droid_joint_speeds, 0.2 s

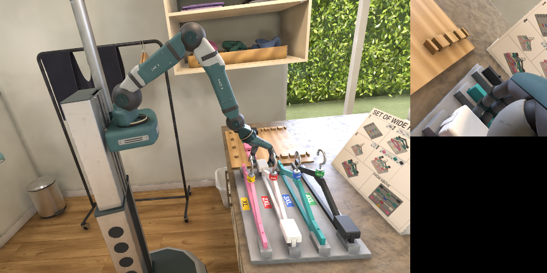R joints 17 50 113 -20 -6, 574 -142 76, -2 -6 -100, 98 -20 -1, 46, tips 14 15 124, 21 76 125, 4 76 126. Torso joints 852. Base. Camera 169 -946 603, 18 90 -39, 97 -24 -10

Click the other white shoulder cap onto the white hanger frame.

[-0.03, -0.30, 0.12, 0.18, 0.02, 0.39, 0.004, 0.008, 0.000, 0.000, 0.006, 0.000, 0.005, -0.004, -0.005, 0.000, 0.000, 0.000, 0.00]
